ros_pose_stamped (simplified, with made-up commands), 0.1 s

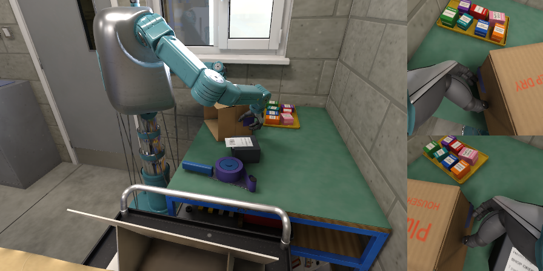R 419 -307 916, -30 68 -67, 78 -23 -58, 55, tips 14 12 125, 21 82 126, 4 82 125. L 474 -17 914, -54 -52 -66, -80 8 59, 55, tips 14 -12 125, 21 -82 126, 4 -82 126. Base. Camera -185 -1107 1409, 37 79 -49, 90 -44 -3
right_pose: {position: {x: 0.4188, y: -0.3066, z: 0.9156}, orientation: {x: -0.783, y: -0.471, z: -0.050, w: 0.403}}
right_gripper: {position: 0.0551}
right_thumb: {thumb_x: 0.0145, thumb_y: 0.0119, thumb_z: 0.1245}
right_index: {index_x: 0.0214, index_y: 0.0819, index_z: 0.1257}
right_middle: {middle_x: 0.0043, middle_y: 0.0820, middle_z: 0.1252}
left_pose: {position: {x: 0.4738, y: -0.0165, z: 0.9139}, orientation: {x: 0.676, y: -0.612, z: -0.028, w: 0.409}}
left_gripper: {position: 0.0552}
left_thumb: {thumb_x: 0.0145, thumb_y: -0.0115, thumb_z: 0.1247}
left_index: {index_x: 0.0212, index_y: -0.0817, index_z: 0.1256}
left_middle: {middle_x: 0.0041, middle_y: -0.0817, middle_z: 0.1255}
base: {forward: 0.0000, left: 0.0000, turn_left: 0.000}

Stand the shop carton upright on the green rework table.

right_pose: {position: {x: 0.4192, y: -0.3023, z: 0.9157}, orientation: {x: -0.784, y: -0.467, z: -0.053, w: 0.405}}
right_gripper: {position: 0.0564}
right_thumb: {thumb_x: 0.0220, thumb_y: 0.0105, thumb_z: 0.1251}
right_index: {index_x: 0.0223, index_y: 0.0820, index_z: 0.1258}
right_middle: {middle_x: 0.0044, middle_y: 0.0822, middle_z: 0.1253}
left_pose: {position: {x: 0.4728, y: -0.0212, z: 0.9157}, orientation: {x: 0.677, y: -0.610, z: -0.025, w: 0.411}}
left_gripper: {position: 0.0580}
left_thumb: {thumb_x: 0.0236, thumb_y: -0.0088, thumb_z: 0.1237}
left_index: {index_x: 0.0214, index_y: -0.0828, index_z: 0.1246}
left_middle: {middle_x: 0.0041, middle_y: -0.0823, middle_z: 0.1251}
